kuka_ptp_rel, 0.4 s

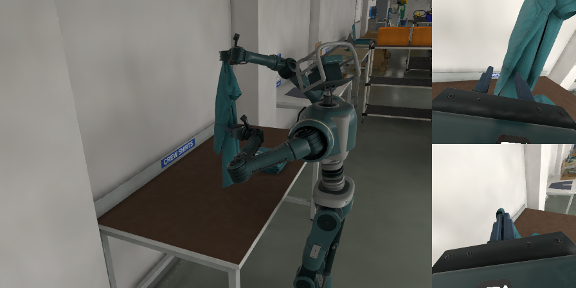R joints 139 -11 -108 45 -123 108 77, 551 -79 1563, 63 -76 -15, -77 -63 -1, 3. L joints 66 31 -79 123 -14 -64 -100, 519 -11 1210, 91 -42 1, -42 -91 0, 46. Torso joints 499. Base. Camera -243 1630 1829, 43 -83 -37, -90 -44 -5

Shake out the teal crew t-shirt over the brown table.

R: GRIP(0.0)
L: PTP_REL {A1 0.11, A2 -3.31, A3 -0.07, A4 -2.32, A5 -0.69, A6 -3.05, A7 -0.36}
